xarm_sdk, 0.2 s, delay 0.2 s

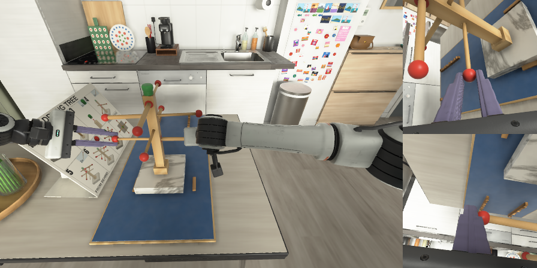R 647 -19 179, 76 1 -64, -3 100 -2, 0. L 631 294 190, 54 -66 -53, -71 -2 -71, 22. Base. Head 0 36. Camera 157 0 554, 81 0 -59, 0 -100 0
right.set_servo_cartesian([647.2, -19.3, 178.6, -178.5, 49.9, -177.2])
right.set_gripper_position(0)
left.set_servo_cartesian([631.4, 294.0, 190.1, -126.6, -28.2, -121.1])
left.set_gripper_position(147)
base.move(0.0, 0.0, 0.0)
head.move(0.0, 35.9)

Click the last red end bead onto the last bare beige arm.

right.set_servo_cartesian([645.1, -7.6, 179.0, -179.4, 49.9, -177.0])
right.set_gripper_position(2)
left.set_servo_cartesian([631.0, 285.7, 189.0, -126.3, -28.7, -121.8])
left.set_gripper_position(1)
base.move(0.1, 0.0, 0.0)
